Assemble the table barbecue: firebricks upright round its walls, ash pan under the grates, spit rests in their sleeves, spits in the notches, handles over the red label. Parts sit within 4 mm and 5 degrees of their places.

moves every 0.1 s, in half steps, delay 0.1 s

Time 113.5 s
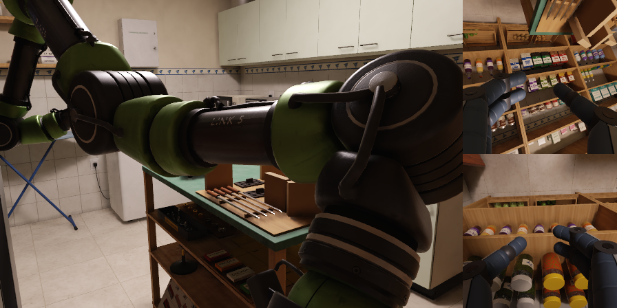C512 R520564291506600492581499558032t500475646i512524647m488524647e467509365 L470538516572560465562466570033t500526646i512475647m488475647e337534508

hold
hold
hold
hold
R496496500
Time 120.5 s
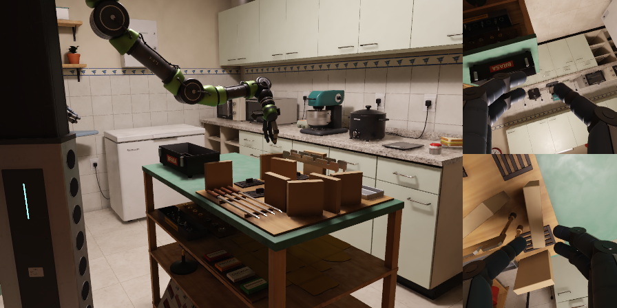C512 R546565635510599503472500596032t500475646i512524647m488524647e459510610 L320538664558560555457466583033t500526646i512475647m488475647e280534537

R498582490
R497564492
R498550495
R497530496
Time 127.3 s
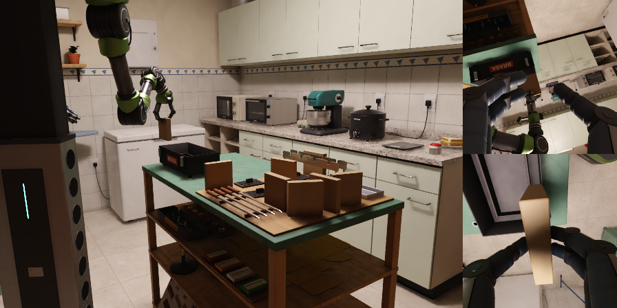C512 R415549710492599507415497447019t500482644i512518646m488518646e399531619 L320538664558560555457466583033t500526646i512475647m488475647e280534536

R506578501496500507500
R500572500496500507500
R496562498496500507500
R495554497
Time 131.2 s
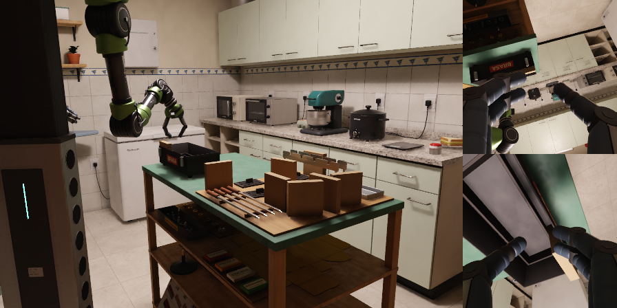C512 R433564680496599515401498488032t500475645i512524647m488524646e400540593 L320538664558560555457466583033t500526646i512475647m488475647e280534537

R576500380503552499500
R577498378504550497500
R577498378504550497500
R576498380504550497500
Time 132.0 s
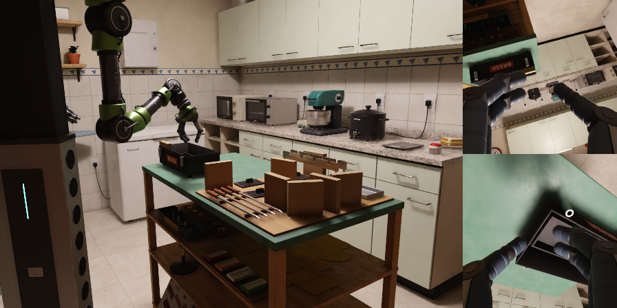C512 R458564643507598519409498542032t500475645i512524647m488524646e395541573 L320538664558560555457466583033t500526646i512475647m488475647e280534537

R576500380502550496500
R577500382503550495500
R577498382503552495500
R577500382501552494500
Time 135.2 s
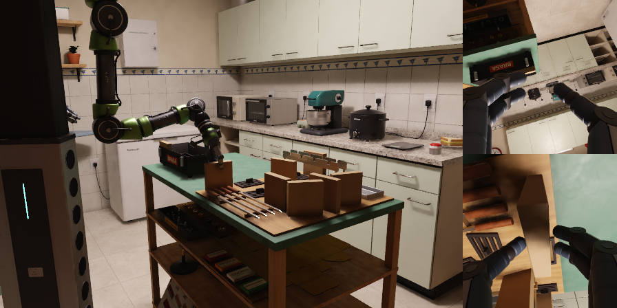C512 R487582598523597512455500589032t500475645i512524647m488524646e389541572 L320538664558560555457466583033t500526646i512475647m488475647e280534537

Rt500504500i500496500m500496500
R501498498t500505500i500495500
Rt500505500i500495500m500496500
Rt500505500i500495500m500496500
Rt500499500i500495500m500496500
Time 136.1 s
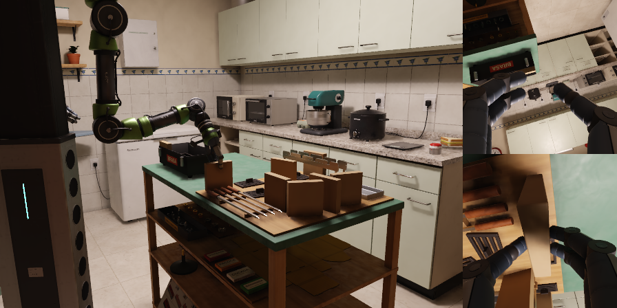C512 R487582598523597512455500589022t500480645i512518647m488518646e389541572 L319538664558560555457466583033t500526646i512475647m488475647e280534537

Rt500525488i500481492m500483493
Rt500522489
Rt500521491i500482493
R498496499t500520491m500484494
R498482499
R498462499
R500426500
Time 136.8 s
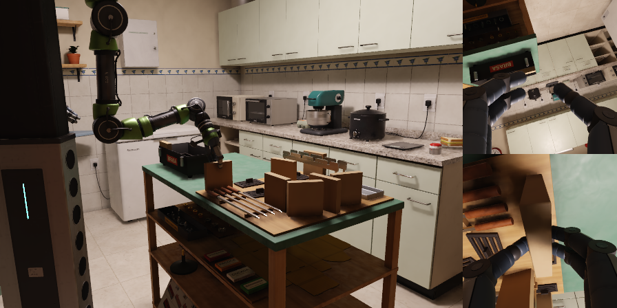C512 R487582598523597512455500589019t500482645i512518646m488518646e389541573 L320538664558560555457466583033t500526646i512475647m488475647e280534537

R500392500
R498366499
R496356498
R496354500
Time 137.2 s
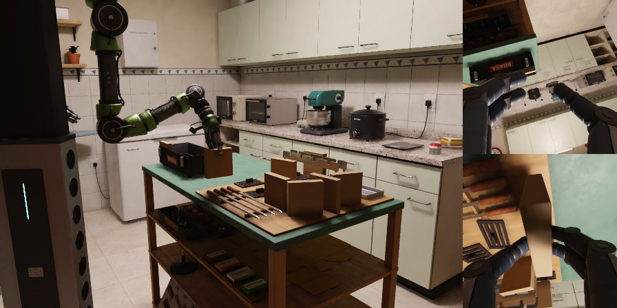C512 R488566598523597512455500589019t500482645i512518647m488518646e392541574 L320538664558560555457466583033t500526646i512475647m488475647e280534537

R494362508500496500500
R483392541500484500500t500519492
R470428579500470500500
R460462612502458501500
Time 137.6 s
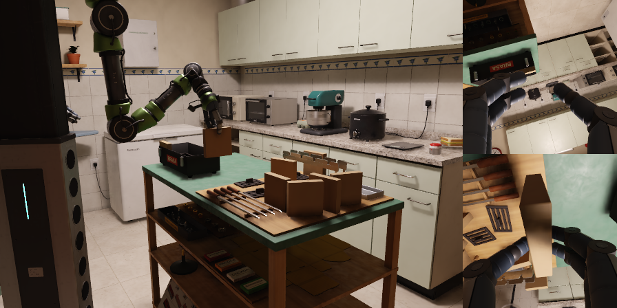C512 R487547601523596512452500588019t500482645i512518646m488518646e400541578 L320538664558560555457466583033t500526646i512475647m488475647e280534537

R454480627502452501500
R451490632502450501500
R449494636502448501500
R449496636502448501500
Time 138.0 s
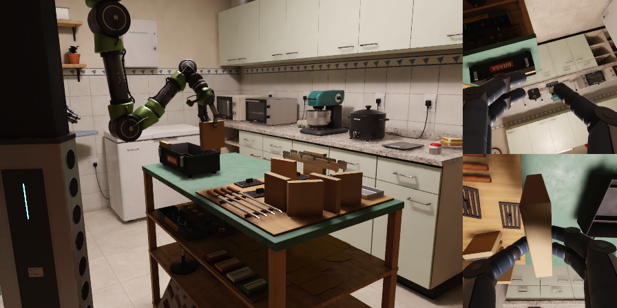C512 R480544621519597518432500573019t500482645i512518646m488518646e403541580 L320538664558560555457466583033t500526646i512475647m488475647e280534537

R449496636502448501500
R450496634502448501500
R449496636502448501500
R451494637504446502500
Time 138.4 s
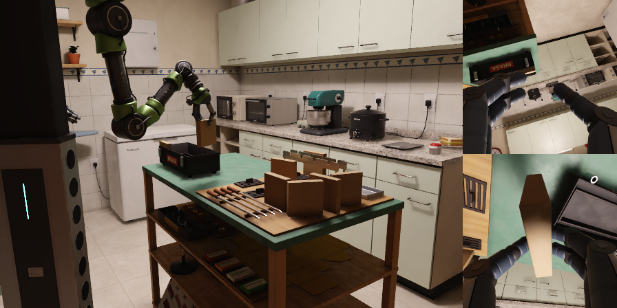C512 R473544643513597522414500551019t500482645i512518646m488518646e405541585 L320538664558560555457466583033t500526646i512475647m488475647e280534537

R451494637504448502500
R450494634502448501500
R452494635502448501500
R452494635502448501500
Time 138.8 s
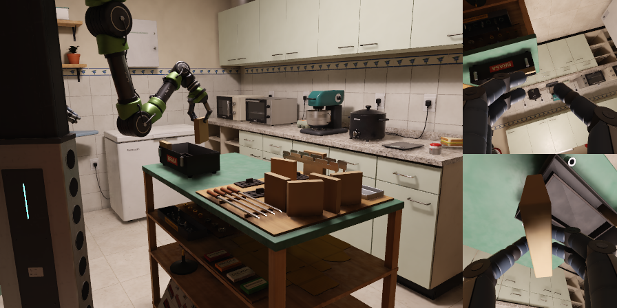C512 R465544664505597525403499525019t500482645i512518647m488518646e408539593 L320538664558560555457466583033t500526646i512475647m488475647e280534537

R451494637502448501500
R451494637504448502500
R451494637502448501500
R451494637502448501500
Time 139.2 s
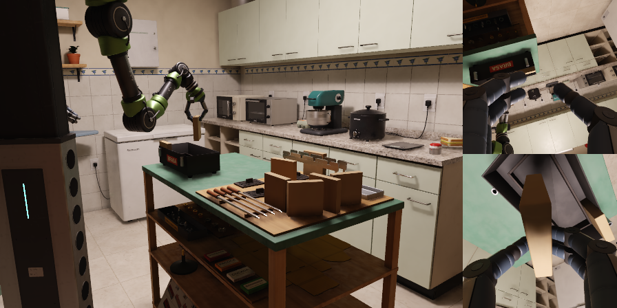C512 R458544686498597525400498498019t500482645i512518647m488518646e410536604 L320538664558560555457466583033t500526646i512475647m488475647e280534537

R451494637502448501500
R451494637502448501500
R451494637504448502500
R451492637504448502500
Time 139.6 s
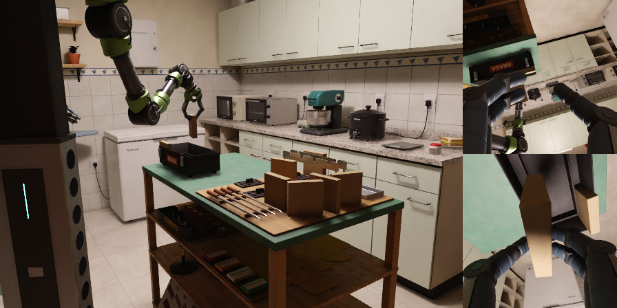C512 R451544708490597523405497470019t500482645i512518647m488518646e412531616 L320538664558560555457466583033t500526646i512475647m488475647e280534536

R455492630504450502500
R466492595502464501500
hold
hold
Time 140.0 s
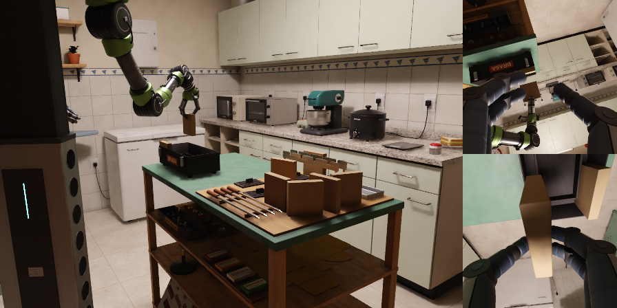C512 R444545727484597520415497448019t500482645i512518647m488518646e414523629 L320538664558560555457466583033t500526646i512475647m488475647e280534536

hold
hold
hold
Rt500518493m500483493
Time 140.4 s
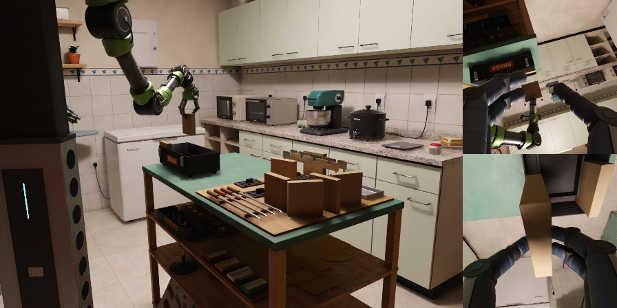C512 R444544728484597520416497446019t500482645i512518647m488518646e414522631 L320538664558560555457466583033t500526646i512475647m488475647e280534536

hold
hold
R497492496i500483494
hold
hold
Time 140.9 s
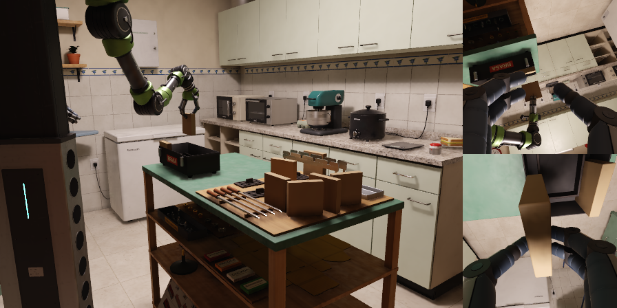C512 R444544728484597520416497446019t500482645i512518647m488518646e414522631 L320538664558560555457466583033t500526646i512475647m488475647e280534536

R497492496t500518493m500484494
hold
hold
R500520496
R500546496499500497500
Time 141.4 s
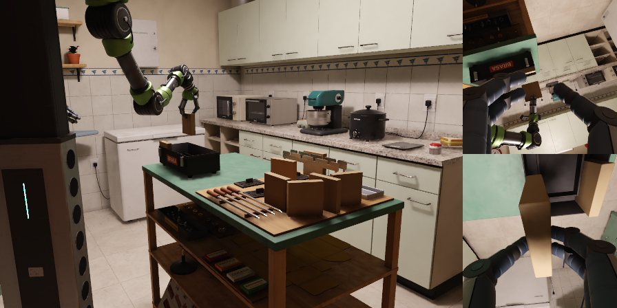C512 R444544728484597520416497446019t500482645i512518647m488518646e414522631 L320538664558560555457466583033t500526646i512475647m488475647e280534536

R497576492501500494500t500517494i500484494m500485494
R495588493503500490500
R494584495505500491500
R496568498505500491500i500485494
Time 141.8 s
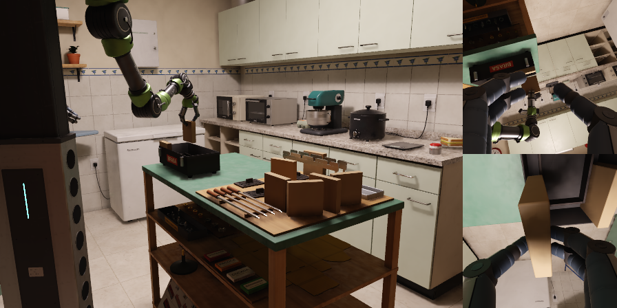C512 R444556728487597520416500446019t500481645i512518647m488518646e412525628 L320538664558560555457466583033t500526646i512475647m488475647e280534536

R499556502t500516493m500486494
R499552502
R500552500t500516494i500486495
R501552498499500502500
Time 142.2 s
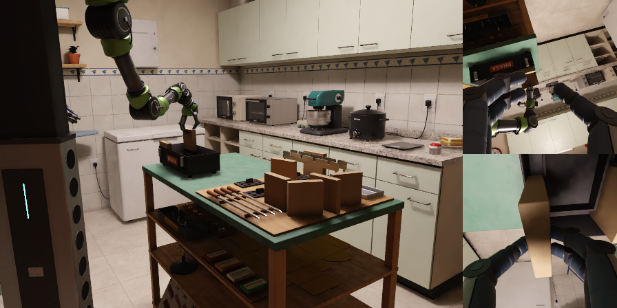C512 R443566728489597522416503446019t500481645i512518647m488518646e411527625 L320538664558560555457466583033t500526646i512475647m488475647e280534536

R501548498500500504500
R503544499497500505500
R503540499496500507500
R503536499
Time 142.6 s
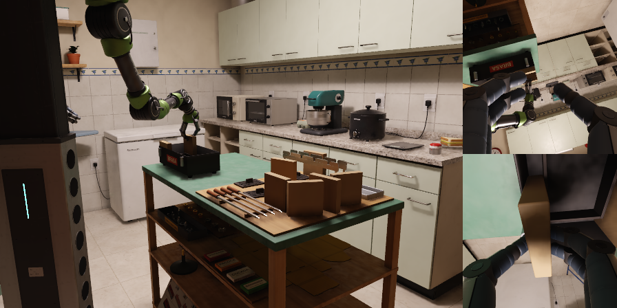C512 R444575729487597521416500446019t500481645i512518647m488518646e411527624 L320538664558560555457466583033t500526646i512475647m488475647e280534536

R503524499497500505500
hold
hold
hold
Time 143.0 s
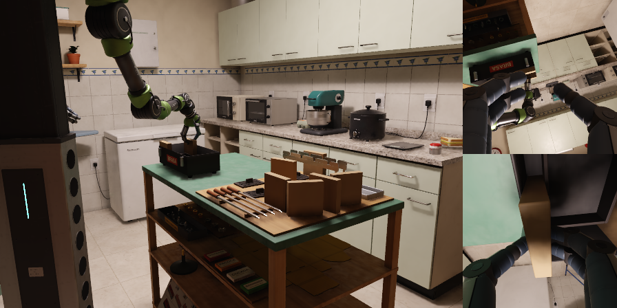C512 R444580729485597519416497446019t500481645i512518647m488518646e412526626 L320538664558560555457466583033t500526646i512475647m488475647e280534536

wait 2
R499498497t500508497i500492497m500493497
Rt500499500i500499500m500499500
Rt500498500i500501500m500501500
Rt500497500i500503500m500503500
Rt500497500i500504500m500504500
Rt500496500i500505500m500505500
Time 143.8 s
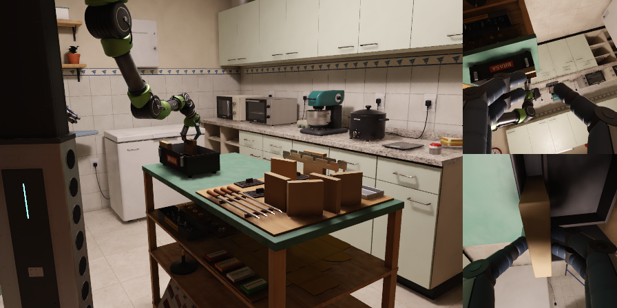C512 R444579729485597519416497446024t500479646i512520647m488520646e412526626 L320538664558560555457466583033t500526646i512475647m488475647e280534536

Ri500504499m500505500
Rm500502500
Rt500499500i500501500
hold
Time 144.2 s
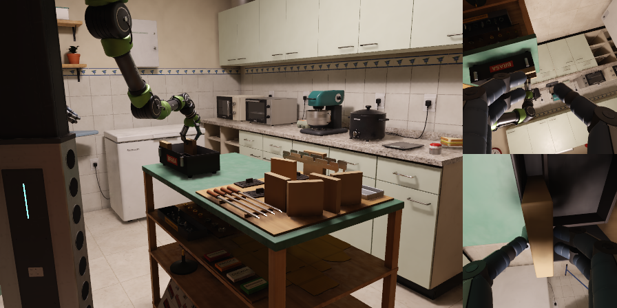C512 R444580729484597519416497446033t500475646i512525646m488525646e412526626 L320538664558560555457466583033t500526646i512475647m488475647e280534536

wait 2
R498490499
R498478499
R501450498
R505418496
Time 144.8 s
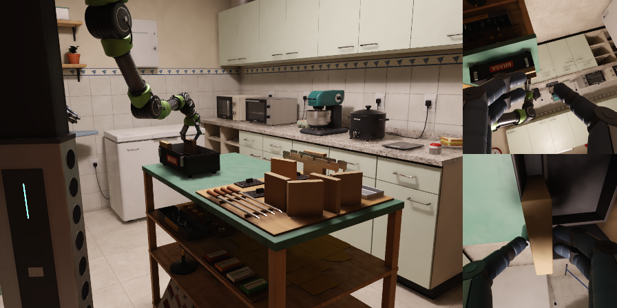C512 R444578729485597519416497446033t500475646i512525647m488525646e412526626 L320538664558560555457466583033t500526646i512475647m488475647e280534536

R528408490499498497500
R565424480497498496500
R600452469496496495500
R621476462494496495500
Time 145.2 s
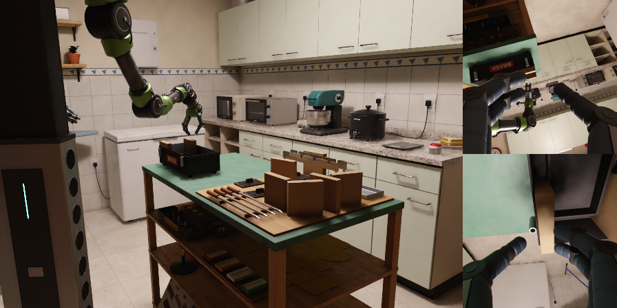C512 R450566727486597518416498446033t500475646i512525647m488525646e414525627 L319538664558560555457466583033t500526646i512475647m488475647e280534536

R632490458494496495500
R635496458494496495500
R635496458494496495500
R635498458495496493500
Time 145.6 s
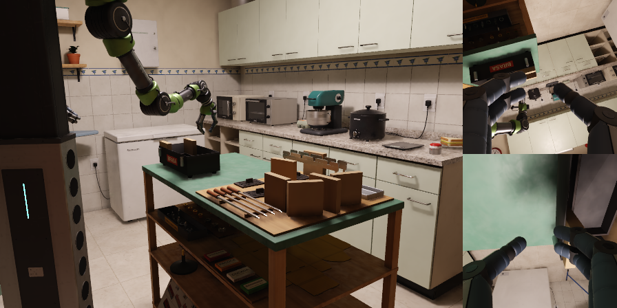C512 R470564721488598515417498444033t500475646i512525647m488525646e422522627 L320538664558560555457466583033t500526646i512475647m488475647e280534536

R635496458495496493500
R635498458495496493500
R635496458495496493500
R635496458495496493500
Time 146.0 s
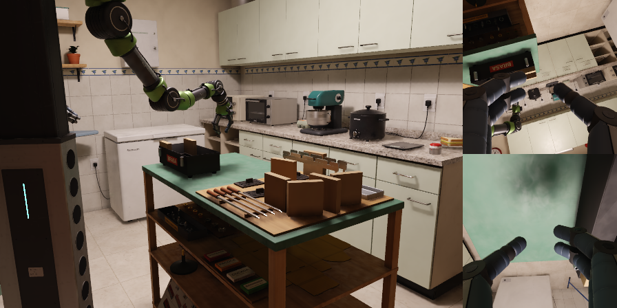C512 R492564715491599511419499442033t500475646i512525647m488525646e432518628 L320538664558560555457466583033t500526646i512475647m488475647e280534536

R613496464
R574496475497498496500
hold
R507496495499500497500
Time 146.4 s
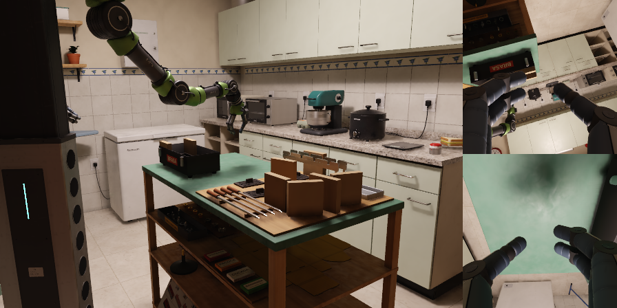C512 R509564710493599509420499440033t500475646i512525647m488525646e442512629 L320538664558560555457466583033t500526646i512475647m488475647e280534536

hold
hold
hold
B499498500
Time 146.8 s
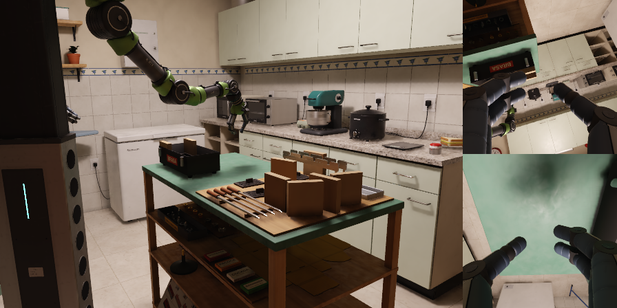C512 R509564710494599508420500441033t500475646i512525647m488525646e442511629 L320538664558560555457466583033t500526646i512475647m488475647e280534536

B495494500
B489487501
B482479501
B476471501
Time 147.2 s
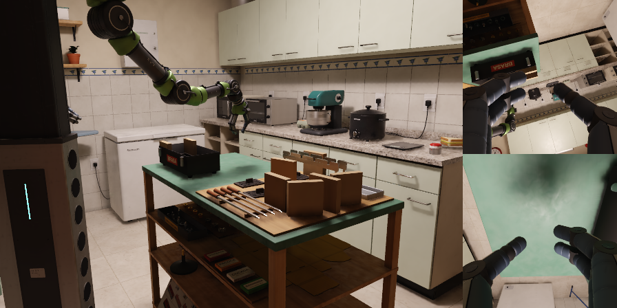C512 R511564708494599508420500440033t500475646i512525647m488525646e444511627 L322538662558560555456466583033t500526646i512475647m488475647e282534534

B471465501
B466460502
B462455502
B459451502
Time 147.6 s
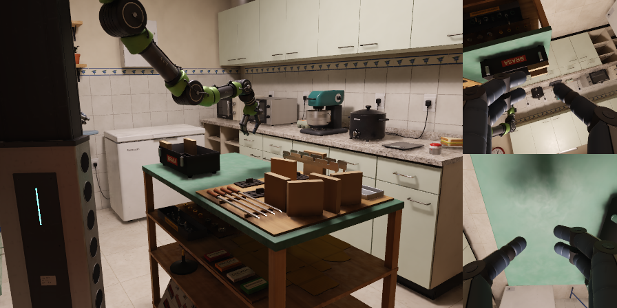C512 R527564695494599508420500440033t500475646i512525647m488525646e458511616 L338538649558560555456466583033t500526646i512475647m488475647e296534523

B456448502
B454446502
B453444502
R500498496 B453444502
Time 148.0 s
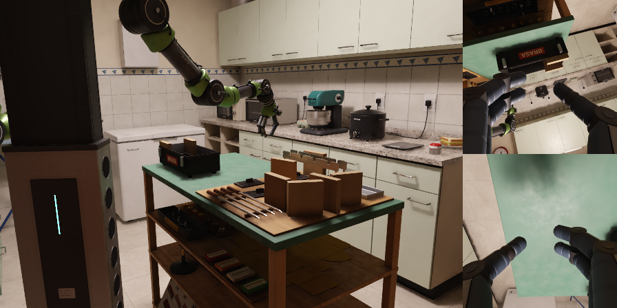C512 R548564679494599508420500440033t500475646i512525647m488525646e479511599 L360538631558560555456466583033t500526646i512475647m488475647e318534505

B454445502
B455447502
B458449502
B461453502
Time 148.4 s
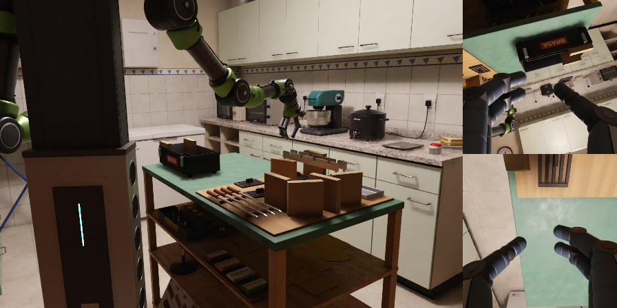C512 R571564662493599508421500439033t500475646i512525647m488525646e503511582 L383538613557560556455466583033t500526646i512475647m488475647e342534487

B465458501
B469463501
B474469501
B480476501
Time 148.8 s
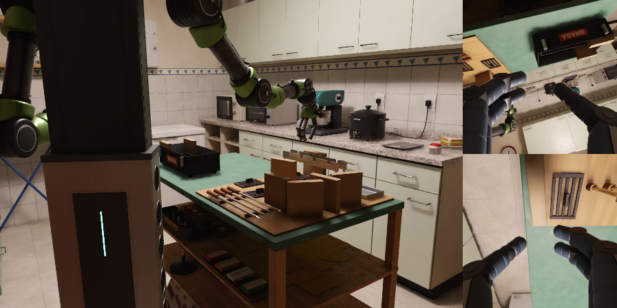C512 R588564649493599508421500439033t500475646i512525647m488525646e521511568 L400538599557560556455466582033t500526646i512475647m488475647e361534473

B486483501
B492490501
hold
hold
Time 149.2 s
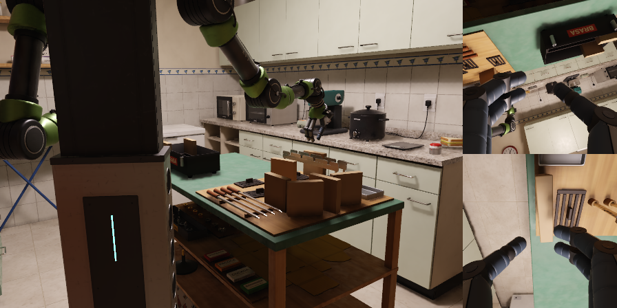C512 R594564644493599509421500439033t500475646i512525647m488525646e529511562 L406538594557560556455466582033t500526646i512475647m488475647e369534466

hold
hold
hold
hold
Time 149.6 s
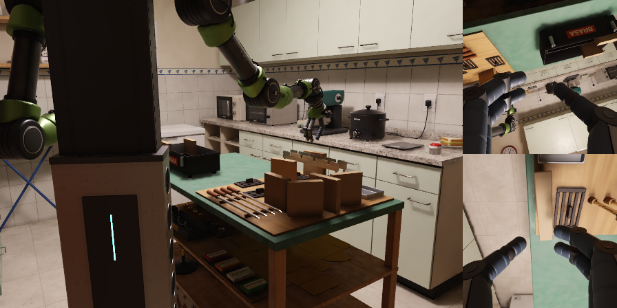C512 R594564645493599508421500439033t500475646i512525647m488525646e529511562 L405538595557560556455466582033t500526646i512475647m488475647e369534466

hold
hold
hold
R494536486
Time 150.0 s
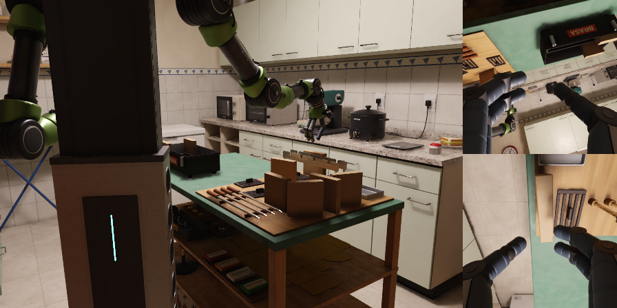C512 R594564645493599508421500439033t500475646i512525647m488525646e529511562 L406538595557560556455466582033t500526646i512475647m488475647e369534466

R494572472500502500500
R495592466
R498582474501502498500
R497566485
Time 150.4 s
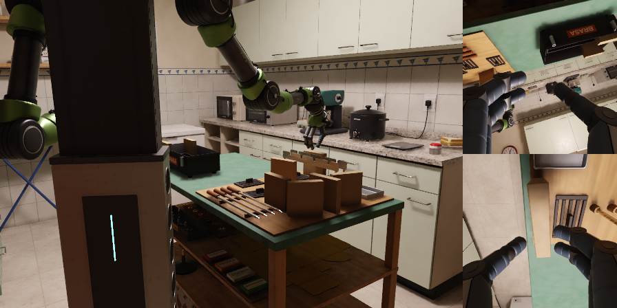C512 R594574642493599508421500439033t500475646i512525647m488525646e528513560 L406538595557560556455466582033t500526646i512475647m488475647e369534466

R496550491
R496530495
R496514498
hold
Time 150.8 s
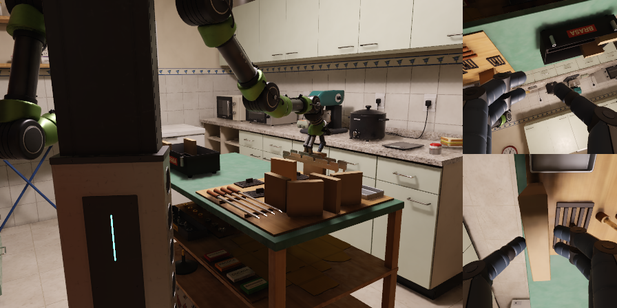C512 R593582640494599508420500440033t500475646i512525647m488525646e527514559 L406538595557560556455466582033t500526646i512475647m488475647e369534466

hold
hold
Rt500505500i500495500m500496500
Ri500494500m500490500
Rt500505500i500494500m500495500
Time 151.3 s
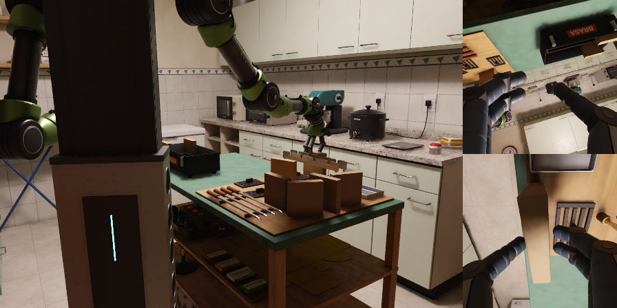C512 R593583640494599508420500440029t500477646i512523647m488523646e527514559 L406538595557560556455466582033t500526646i512475647m488475647e369534466

Rt500501500i500494500m500495500
Rt500505498i500496499m500497499
Rt500515494i500490496m500490496
Rt500524489i500484493m500484493
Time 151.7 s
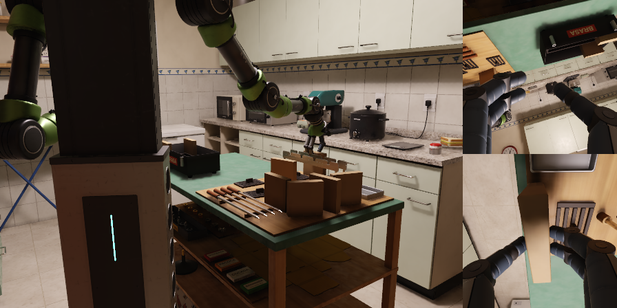C512 R593583640494599508420500440022t500479645i512518647m488518646e527514559 L406538595557560556455466582033t500526646i512475647m488475647e369534466

Ri500483492m500483493
R499492497t500523490i500482493m500482493
R499480497t500523490
R499462497t500524489i500481492m500481492
R498426499
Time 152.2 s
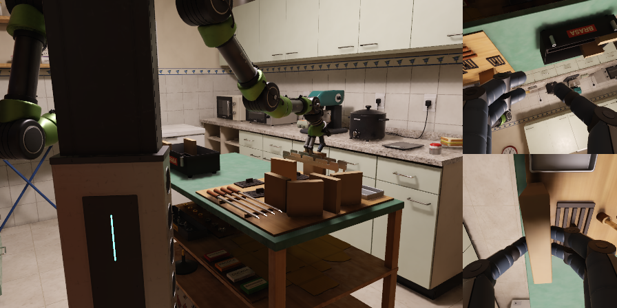C512 R593583640494599508420500440019t500481644i512518646m488517646e527514559 L406538595557560556455466582033t500526646i512475647m488475647e369534466

R498392499
R497366496t500522490i500481492
R497358496
R496356495
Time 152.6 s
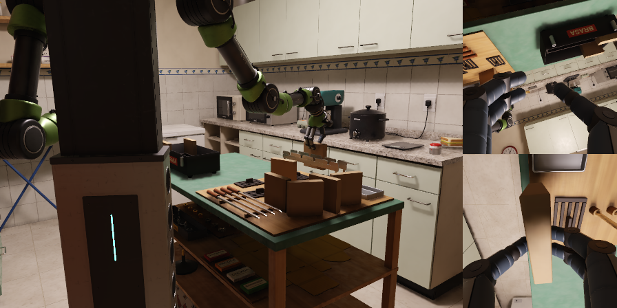C512 R594570641494599509420501440019t500481644i512518646m488517646e527515559 L406538595557560556455466582033t500526646i512475647m488475647e369534466

R490362497
R458388494499502502500
R421418491
R383452486499504502500
